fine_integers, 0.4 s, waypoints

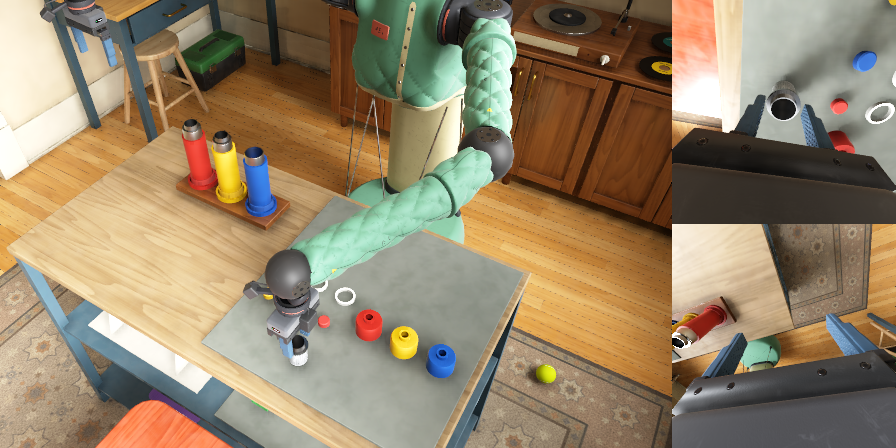R 781 -496 328, 0 0 -100, 0 -100 0, 110. L 1027 353 75, 0 0 -100, -100 -9 0, 51. Base. Camera 1510 827 1080, -56 -43 -71, -60 80 -1
78062,-49627,32782,31413,-9,33,11000,102685,35274,7479,-23164,21210,-9,5051,0,0,0

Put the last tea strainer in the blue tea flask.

78068,-49635,32769,31403,-9,49,11000,102671,35275,7425,-23156,21198,-9,2351,4,-5,-2
